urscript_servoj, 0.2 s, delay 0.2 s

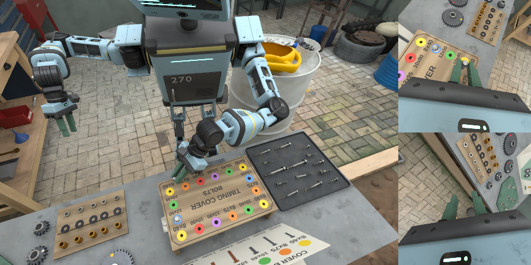R joints 100 110 -73 129 89 -71 120, 344 -498 267, 43 0 -90, 89 -16 42, 33. L joints 86 12 -67 89 -119 63 6, 552 -97 202, 32 -60 -74, -89 -45 -2, 15. Torso joints 463. Base. Camera 886 -35 838, -64 5 -77, 10 99 -2
servoj([1.7476, 1.9238, -1.2677, 2.2558, 1.5605, -1.2403, 2.0979]) # right
rq_move(179) # right
servoj([1.5047, 0.2161, -1.1730, 1.5528, -2.0719, 1.1075, 0.0987]) # left
rq_move(220) # left
set_torso([0.463])
set_base([0.000, 0.000, 0.0000])

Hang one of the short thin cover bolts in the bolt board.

servoj([1.7477, 1.9244, -1.2684, 2.2554, 1.5611, -1.2391, 2.0968]) # right
servoj([1.4079, 0.1743, -1.1797, 1.4964, -2.1864, 0.9281, 0.1149]) # left
rq_move(255) # left
